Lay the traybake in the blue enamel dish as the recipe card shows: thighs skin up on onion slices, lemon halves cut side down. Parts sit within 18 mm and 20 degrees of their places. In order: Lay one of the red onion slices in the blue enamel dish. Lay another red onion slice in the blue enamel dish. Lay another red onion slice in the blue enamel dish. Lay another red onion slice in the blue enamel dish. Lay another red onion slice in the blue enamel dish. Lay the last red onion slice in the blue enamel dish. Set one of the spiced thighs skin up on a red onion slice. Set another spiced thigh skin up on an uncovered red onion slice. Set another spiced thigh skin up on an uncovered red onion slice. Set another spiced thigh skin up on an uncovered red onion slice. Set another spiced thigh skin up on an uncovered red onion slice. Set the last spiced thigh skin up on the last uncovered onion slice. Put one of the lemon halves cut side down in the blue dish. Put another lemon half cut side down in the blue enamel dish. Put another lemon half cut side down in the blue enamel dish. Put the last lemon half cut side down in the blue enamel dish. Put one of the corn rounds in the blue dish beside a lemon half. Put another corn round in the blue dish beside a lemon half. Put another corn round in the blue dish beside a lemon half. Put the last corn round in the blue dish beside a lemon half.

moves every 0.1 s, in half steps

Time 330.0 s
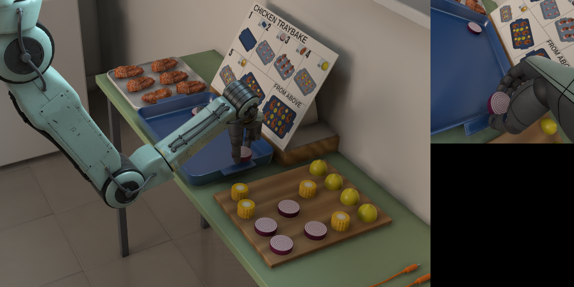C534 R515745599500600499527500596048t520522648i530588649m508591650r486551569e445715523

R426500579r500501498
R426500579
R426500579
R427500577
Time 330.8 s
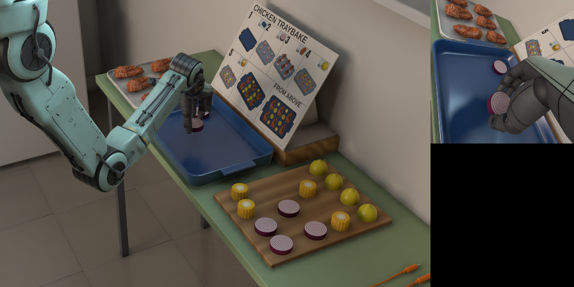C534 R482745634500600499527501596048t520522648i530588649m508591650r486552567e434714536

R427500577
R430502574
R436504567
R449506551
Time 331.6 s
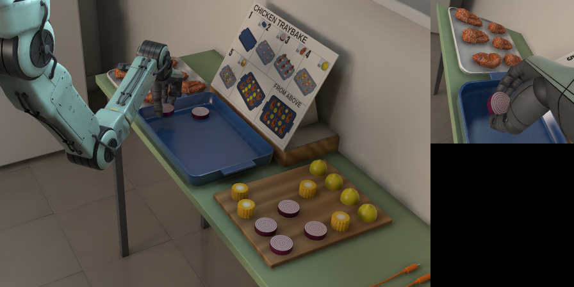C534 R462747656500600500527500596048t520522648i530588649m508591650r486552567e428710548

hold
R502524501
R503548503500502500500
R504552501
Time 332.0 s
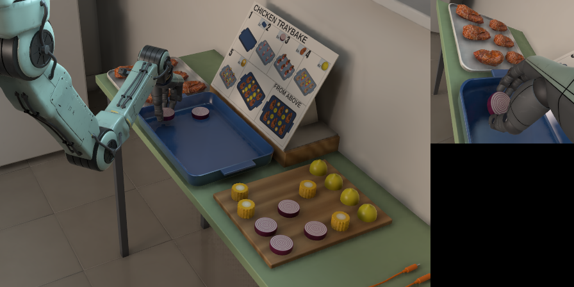C534 R462752656500600499528501596048t520522648i530588649m508591650r486552567e428710547

R503542500
R501524498
R498506499
hold
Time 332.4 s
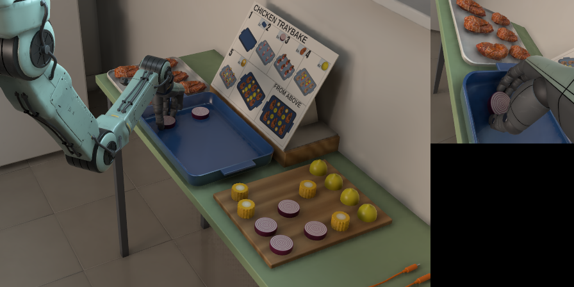C534 R463758656500600500528500596048t520522648i530588649m508591650r486552567e428710546

hold
R500502500t500509499i500496500m500494499
Rt500503500i500499500m500498500
R500502500t500499500i500501500m500501500
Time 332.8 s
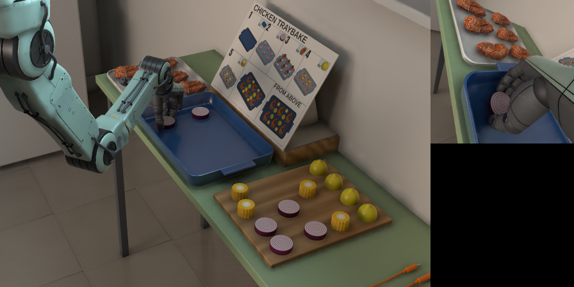C534 R463758656500600500528500596049t520521649i531588650m508591650r486552567e428710546

hold
Ri500501500m500501500
R501496498t500499500i500501500m500501500
R504474495500502500500t500497500i500503500m500503500
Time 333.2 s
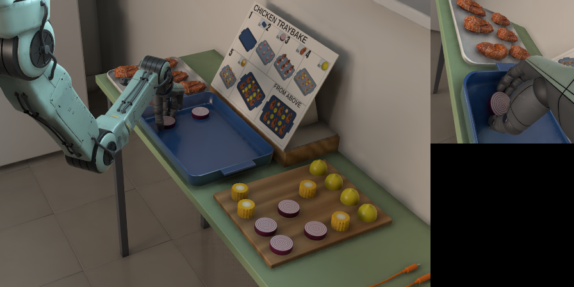C534 R463758656500600500528500596052t520520649i531590650m508593650r486552567e428710546

R510450488500504500500t500493500i500507500m500507500r500499504
R528440466500508500500t500495500i500507500m500505500r500499506
R546446442500512500500r500499506
R559460427500516500500r500499507
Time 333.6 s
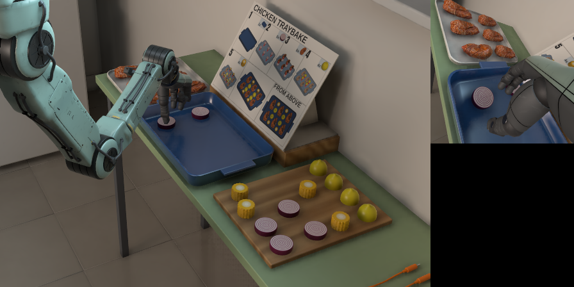C534 R470745647500600501535499594064t519514649i531597650m508598650r487550573e429712543

R567474420499518502500r500499506
R568488419499518502500r500498505
R568496419497518500500
R568500416497518500500
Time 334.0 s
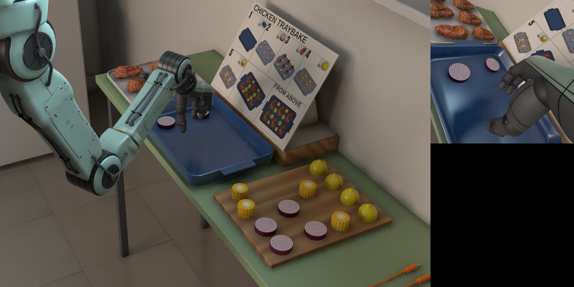C534 R485743629500600501548499588064t519514649i531597650m508598650r487548579e431716533

R568500416498518499500
R567502418498518499500
R567500418497518500500
R567500418497518500500
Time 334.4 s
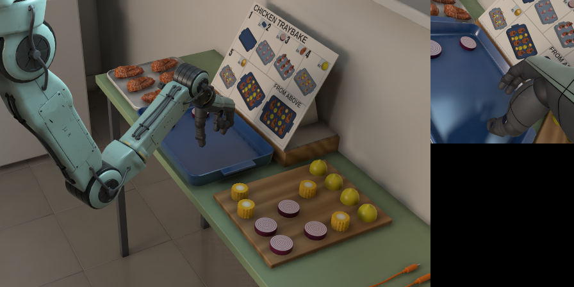C534 R500742611500600500559500581064t519514649i531597650m508598650r487548579e432718525

R568502419498518499500
R569502417498518499500
R568500416498520499500
R567500418498520499500
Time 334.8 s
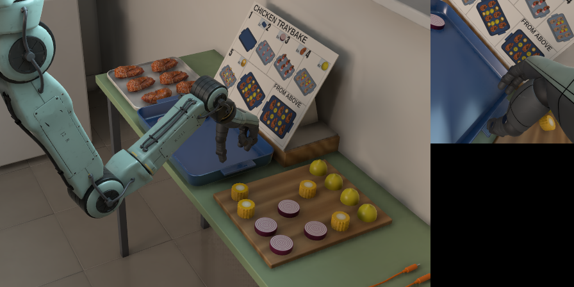C534 R515743592500600500570500571064t519514649i531597650m508598650r487548579e434719519

R565500419500518500500
R565500419500518500500
R568500419498518499500
R568500419498518499500
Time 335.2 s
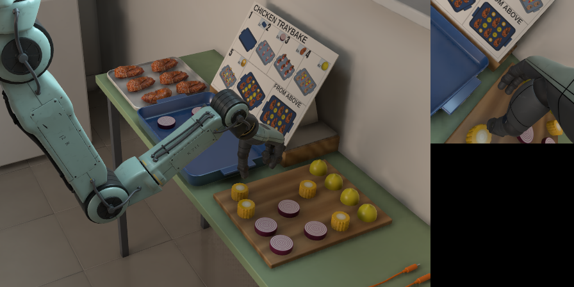C534 R530743574500600501579500561064t519514649i531597650m508598650r487548579e438719515

R565502419498518499500
R561504424497518500500
R558504431497516500500
R546506445498512499500
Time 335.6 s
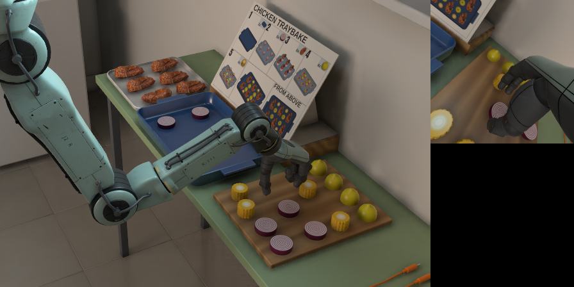C534 R543744558499600500586501551064t519514649i531597650m508598650r487548579e443717511

R532506462500508497500
R515504479
R502500494498502499500
hold
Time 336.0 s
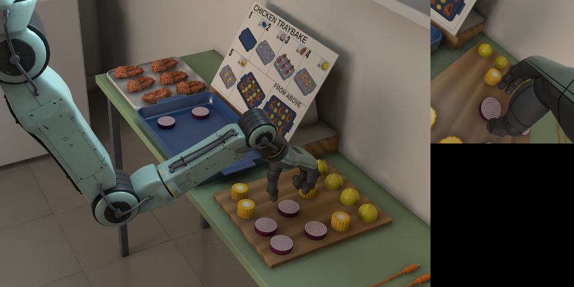C534 R546744554500600500588500548064t519514649i531597650m508598650r487548579e445717510

hold
R500516503
R500532503
R500542503
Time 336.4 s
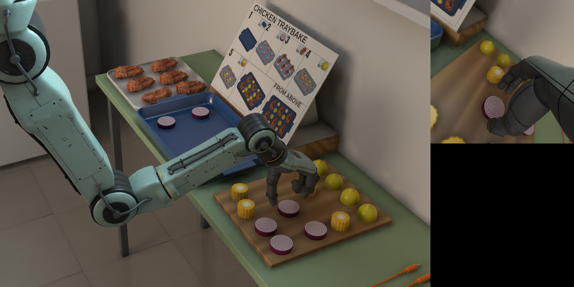C534 R546749554500600500588500548064t519514649i531597650m508598650r487548579e444717510

R502540501
R500534500
R500524500
R498512499
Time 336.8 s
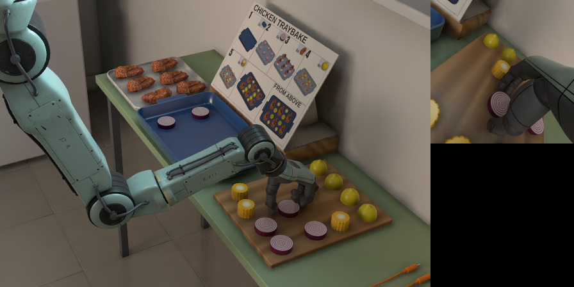C534 R546756554500600500588500548064t519514649i531597650m508598650r487548579e442718510

hold
R500500500
hold
Rt500502500i500498500m500498500
Rt500506500i500495500m500494500
Rt500509500i500492500m500491500
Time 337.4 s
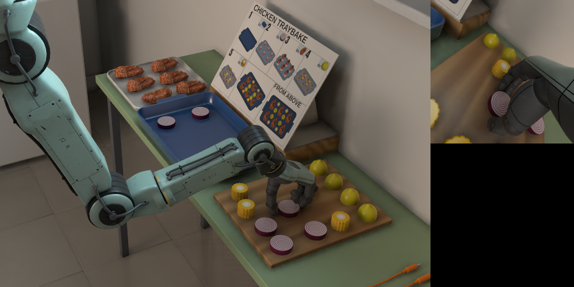C534 R546756554500600500588500548057t520517649i531594650m508594650r487548579e442718509

Rt500505500i500495500m500495500
Rt500504500i500496500m500494500
Rt500501500i500500501m500498499
Rt500506499i500498500m500496499r500500499
Rt500511498i500496499m500495498r500500496
R499496502t500512498i500495499m500493498
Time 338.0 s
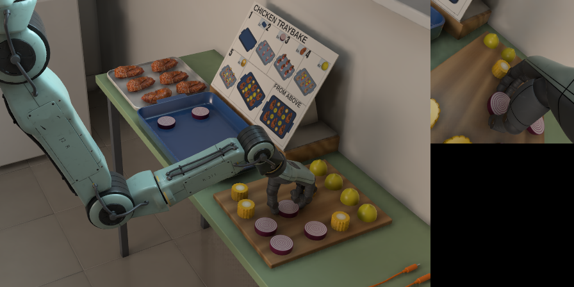C534 R546756554500600500588500548049t520521648i531589650m508591650r487548578e442718509

R496478507t500513498i500494499m500491498r500500496
R492458519500502500500r500500497
R479454547500508500500r500500497
R465462575500512500500r500501497
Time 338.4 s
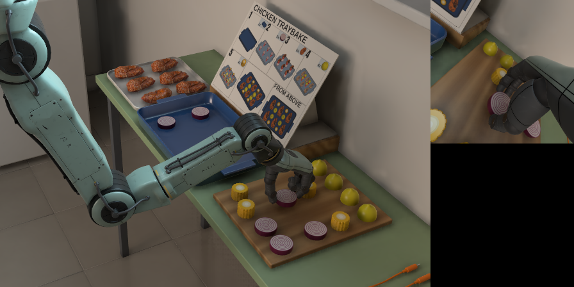C534 R544749560500600500589500545048t519522648i531588650m508590650r487548573e442718512

R458474590500512500500
R456484593500512500500t501513498i499496499r500501497
R457492595500514500500
R457498595502514501500r500501497
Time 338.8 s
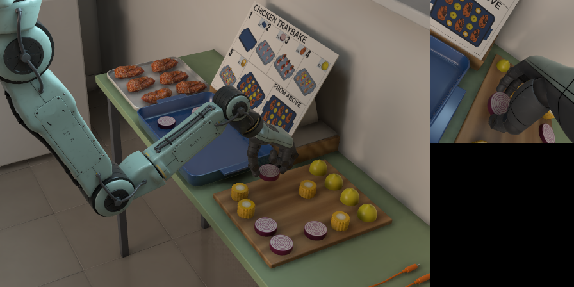C534 R534745580501600500593499536048t520522648i531588649m508590650r487549570e440717520

R454500595502512501500
R454500595500512500500
R456500596500512500500r500502499
R454500595500512500500
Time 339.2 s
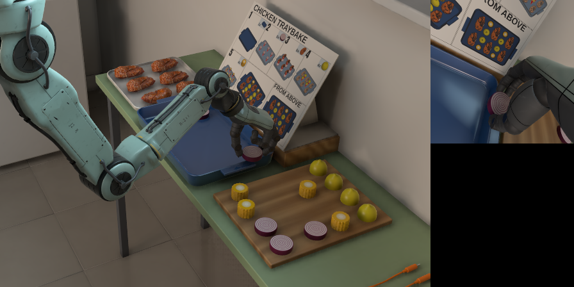C534 R524745601500600500596500526048t520522648i531588649m508590650r487551568e439714530

R456498593502512501500
R457498595502514501500
R457500595500514500500
R456502593500512500500
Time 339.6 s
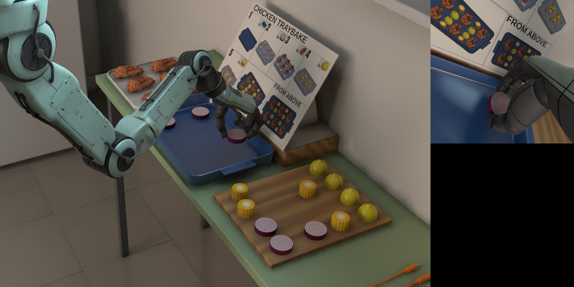C534 R514745622500600500599500516048t520522648i531588649m508590650r487552567e439709544

R458504587500512500500
R462504580500510500500
R470506564503508500500
R480506543503506500500
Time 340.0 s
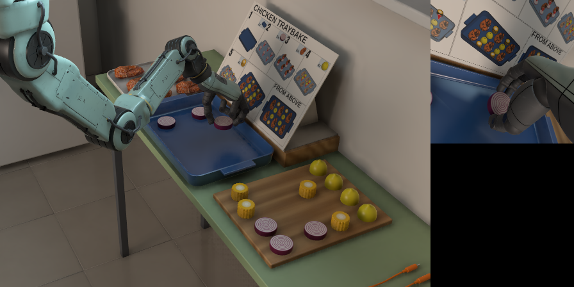C534 R506746640500600500600500508048t520522648i531588649m508590650r487552567e438701557

R489504519
hold
hold
R501500498500500500500
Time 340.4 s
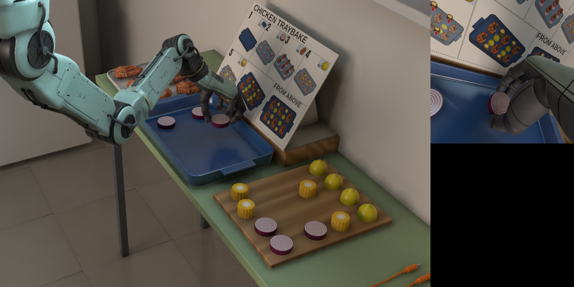C534 R505747643500600500600500507048t520522648i531588649m508590650r487552567e438699559

hold
R499512502
R497536503500498500500
R497550503
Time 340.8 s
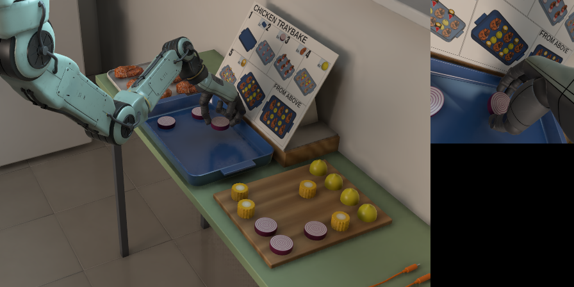C534 R504751643500600500600500507048t520522648i531588649m508590650r486552567e438699559

R499548502500498500500
R500532500
hold
hold
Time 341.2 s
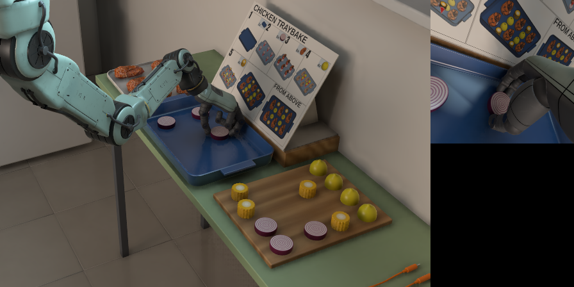C534 R504758643500600500600500508048t520522648i531588649m508590650r486552567e437700559

hold
R500500500
R500502500t500506499i500498500m500496499
R500504500t501500500i500499500m500499500
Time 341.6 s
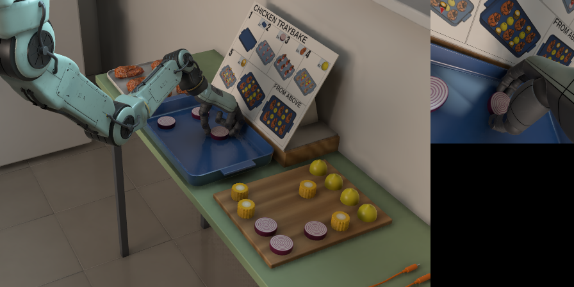C534 R504758643500600500600500508049t520521648i531588650m508591650r486552567e437700558

Rt500499500i500501500m500501500
hold
Rt500499500i500502500m500501500
Rm500501500
R500486497t500495500i500505500m500506500r500500501
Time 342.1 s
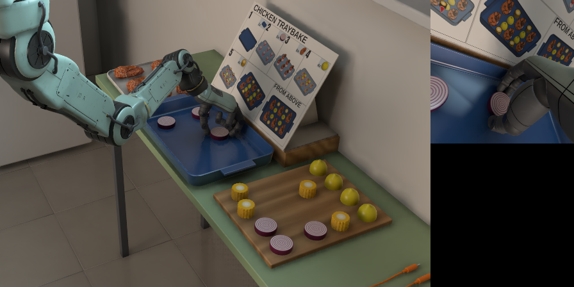C534 R504758643500600500600500508053t520519648i531590650m508593650r486552567e437700558

R502462491t500494500i500507500m500507500r500498505
R508444472t500496500m500505500r500499506
R514444443i500504500r500499506
R520454420r500499506
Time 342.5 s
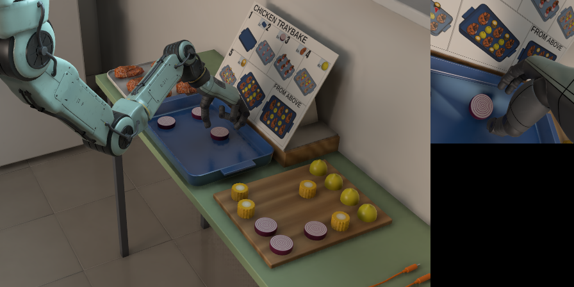C534 R506747634500600501600500508065t520514648i531597650m508598650r487550574e437703554

R523466404r500498505
R525480398r500498504
R526492394r500499503
R526498394
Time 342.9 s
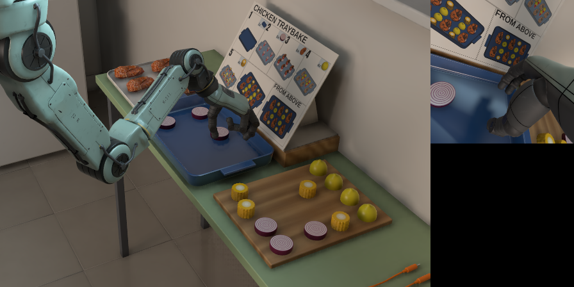C534 R512743612500600501600500508065t520514648i531598650m508598650r487548579e436712539

R526502394
R526502394
R525502396
R525500396
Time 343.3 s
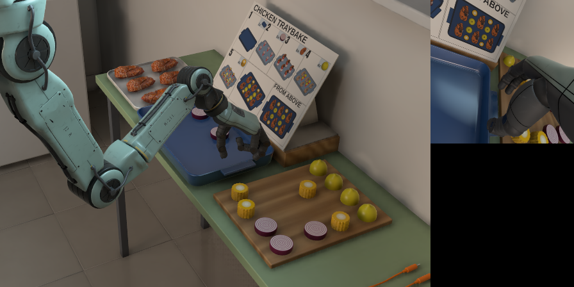C534 R518743589500600501600500508065t520514648i531598650m508598650r487548580e433718525

R525500396
R525502396
R525502396
R527500397
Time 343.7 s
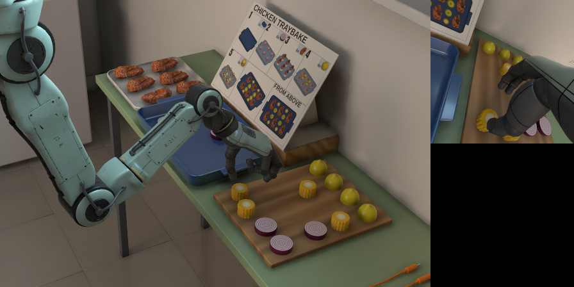C534 R523743565500600501600500508065t520514648i531598650m508598650r487548580e430721514

R525500398
R524502400
R523504404
R520504417
